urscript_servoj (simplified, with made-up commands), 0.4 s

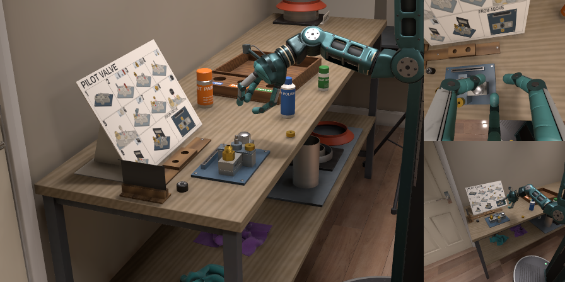R joints 50 -13 118 49 -57 103, 386 -228 989, 44 -33 -84, -90 -21 -39, 39, tips 0 -28 152, 24 14 152, -24 14 152. Torso joints 829. Base. Camera 1144 1322 1636, -35 -85 -40, -92 40 -3
servoj([0.8756, -0.2290, 2.0538, 0.8533, -0.9879, 1.7920])
rq_move(188)
set_thumb([0.000, -0.028, 0.152])
set_index([0.024, 0.014, 0.152])
set_middle([-0.024, 0.014, 0.152])
set_torso([0.829])
set_base([0.000, 0.000, 0.0000])

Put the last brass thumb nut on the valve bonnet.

servoj([0.8978, -0.2348, 2.0561, 0.8699, -1.0284, 1.7339])
rq_move(187)
set_thumb([0.000, -0.027, 0.152])
set_middle([-0.024, 0.013, 0.151])
set_base([0.000, 0.000, 0.0004])
